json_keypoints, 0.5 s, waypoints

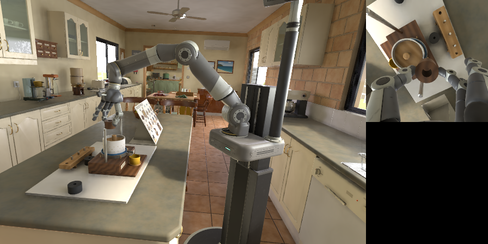R 626 -352 1136, 16 8 -98, 48 -88 1, 50, tips 0 -38 175, 30 98 175, 0 35 178, -30 95 176. Base. Camera 793 796 1426, -46 -85 -24, -89 46 5
{"arm": {"points": [607.2, -361.0, 1253.7, 609.6, -321.0, 1135.3, 642.8, -382.5, 1135.8], "thumb": [0.0, -38.1, 175.4], "index": [30.3, 98.2, 175.4], "middle": [0.0, 35.0, 177.5], "ring": [-30.3, 95.4, 176.3]}, "base": [0.0, 0.0, 0.000]}

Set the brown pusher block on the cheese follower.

{"arm": {"points": [599.9, -290.6, 1248.3, 604.8, -256.7, 1130.1, 631.1, -305.0, 1130.1], "thumb": [0.0, -21.9, 171.7], "index": [30.3, 98.0, 175.5], "middle": [0.0, 11.1, 170.6], "ring": [-30.3, 95.3, 176.3]}, "base": [0.1, 0.0, 0.000]}
